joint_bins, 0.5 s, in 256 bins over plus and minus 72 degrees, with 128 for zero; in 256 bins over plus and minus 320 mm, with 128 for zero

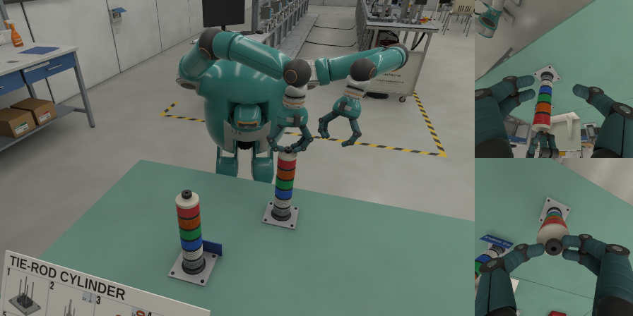R joints 153 16 -120 55 -31 80 132, 517 110 259, 1 -1 -100, -18 98 -1, 23, tips 0 -22 129, 12 18 131, -12 19 131. L joints 149 107 -111 128 -68 72 86, 415 277 237, 22 -26 -94, 76 64 0, 55, tips 0 36 134, 12 -36 135, -12 -35 135. Torso joints 408. Base. Camera 1316 -42 746, -84 0 -54, 0 100 1

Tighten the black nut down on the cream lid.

119 131 148 127 107 136 31 46 128 128 128 128 128 128 128 128 128 128 128 128 128 128 128 128 111 128 128 128 128 128 128 128 128 128 128 128 128 128
